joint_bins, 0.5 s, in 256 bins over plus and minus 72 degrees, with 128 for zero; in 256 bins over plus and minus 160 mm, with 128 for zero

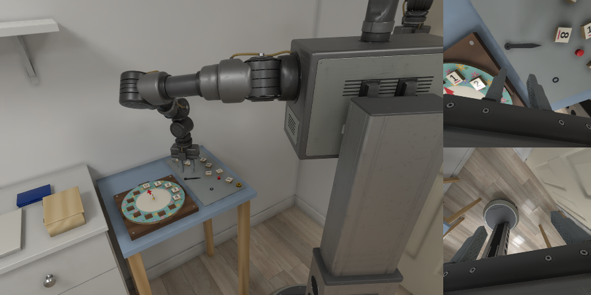R joints -31 139 43 113 -72 37 150, 453 -358 487, 0 0 -100, 0 -100 0, 110. L joints 71 75 -107 104 -56 -13 -76, 354 522 83, 0 0 -100, -20 -98 0, 36. Torso joints 914. Camera -621 376 755, 86 -1 -50, -3 -100 -4

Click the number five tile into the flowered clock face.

128 128 128 128 128 128 128 255 131 105 135 104 118 135 194 83 128
